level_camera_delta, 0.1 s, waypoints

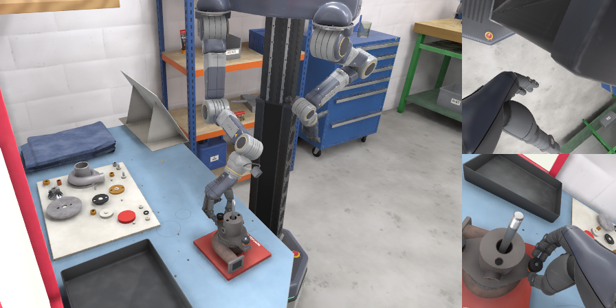R -11 770 934, 6 99 -13, -91 0 -42, 25, tips 14 26 124, 24 67 125, 6 65 125, -10 40 57, -22 41 51. L 397 680 1440, 73 14 67, 27 -96 -10, 96, tips 15 12 123, 21 -106 124, 4 -106 125, -13 -107 122, -28 -104 102. Base. Camera 869, 2 50 86, 100 -3 0

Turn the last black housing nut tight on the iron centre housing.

R501500499500430499499t501500500i500500500m500502500r500499504l501499505 L500500500499500500500 B500500500
